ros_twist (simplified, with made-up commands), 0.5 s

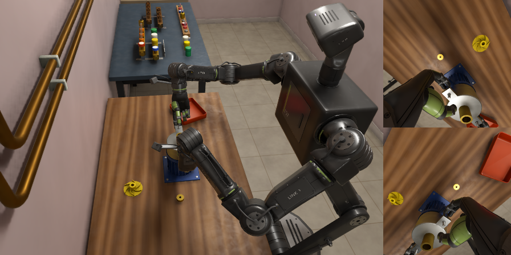R 471 -202 953, -1 88 -47, -2 -47 -88, 49, tips 15 15 124, 24 79 125, 6 78 125, -10 40 66, -22 39 59. L 472 -40 952, -2 -88 -47, 2 -47 88, 48, tips 15 -15 124, 24 -78 126, 6 -79 125, -10 -40 66, -21 -39 59. Base. Camera 552 734 1772, -11 -74 -66, -99 13 2

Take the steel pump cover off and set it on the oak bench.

right_twist: {linear: {x: 0.004, y: 0.008, z: 0.013}, angular: {x: -0.01, y: 0.02, z: 0.00}}
right_gripper: {position: 0.030}
right_thumb: {thumb_x: 0.001, thumb_y: 0.020, thumb_z: -0.001}
right_index: {index_x: 0.000, index_y: -0.020, index_z: -0.001}
right_middle: {middle_x: 0.000, middle_y: -0.018, middle_z: 0.000}
right_ring: {ring_x: 0.000, ring_y: 0.000, ring_z: 0.000}
right_little: {little_x: 0.000, little_y: 0.000, little_z: 0.000}
left_twist: {linear: {x: 0.003, y: -0.002, z: 0.018}, angular: {x: -0.02, y: 0.08, z: 0.02}}
left_gripper: {position: 0.028}
left_thumb: {thumb_x: 0.000, thumb_y: -0.021, thumb_z: 0.000}
left_index: {index_x: 0.000, index_y: 0.023, index_z: 0.000}
left_middle: {middle_x: 0.000, middle_y: 0.019, middle_z: 0.000}
left_ring: {ring_x: 0.000, ring_y: 0.000, ring_z: 0.000}
left_little: {little_x: 0.000, little_y: 0.000, little_z: 0.000}
cmd_vel: {linear: {x: 0.000, y: 0.000}, angular: {z: 0.000}}
